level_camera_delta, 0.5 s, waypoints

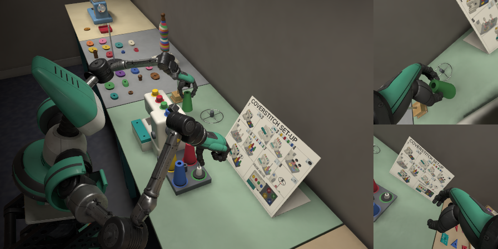R 73 685 666, 1 100 1, 91 -1 41, 45, tips 15 17 124, 24 77 126, 6 77 125, -10 41 66, -21 40 59. L -2 829 1244, -1 100 0, -94 -1 -33, 31, tips 15 -24 124, 23 -70 125, 6 -71 125, -10 -42 56, -22 -42 51. Base. Camera 1008, 0 63 77, 100 0 0

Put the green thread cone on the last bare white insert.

R501500493500500500499t500500500i500500500m500500500r500500500l500500500 L569472311500517500486t501483496i499506499m500509497r500500500l500500500 B500500500
